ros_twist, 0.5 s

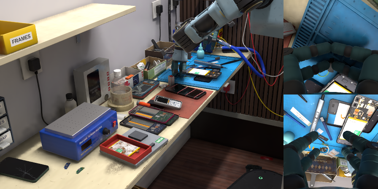R 438 -96 126, 15 9 -98, -49 87 0, 42, tips 19 -29 132, 19 29 132, -19 29 131, -19 -30 131. L 491 70 -1, -2 23 -97, 73 -66 -17, 0, tips 19 7 108, 19 -6 108, -19 -9 109, -19 9 108. Base. Camera -528 1255 645, 66 -62 -42, -70 -71 -5

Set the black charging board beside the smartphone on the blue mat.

right_twist: {linear: {x: 0.000, y: 0.000, z: 0.000}, angular: {x: 0.00, y: 0.00, z: 0.00}}
right_gripper: {position: 0.042}
right_thumb: {thumb_x: 0.000, thumb_y: 0.000, thumb_z: 0.000}
right_index: {index_x: 0.000, index_y: 0.000, index_z: 0.000}
right_middle: {middle_x: 0.000, middle_y: 0.000, middle_z: 0.000}
right_ring: {ring_x: 0.000, ring_y: 0.000, ring_z: 0.000}
left_twist: {linear: {x: 0.001, y: 0.000, z: 0.014}, angular: {x: 0.00, y: 0.00, z: 0.00}}
left_gripper: {position: 0.000}
left_thumb: {thumb_x: 0.000, thumb_y: 0.000, thumb_z: 0.000}
left_index: {index_x: 0.000, index_y: 0.000, index_z: 0.000}
left_middle: {middle_x: 0.000, middle_y: 0.000, middle_z: 0.000}
left_ring: {ring_x: 0.000, ring_y: 0.000, ring_z: 0.000}
cmd_vel: {linear: {x: 0.000, y: 0.000}, angular: {z: 0.000}}
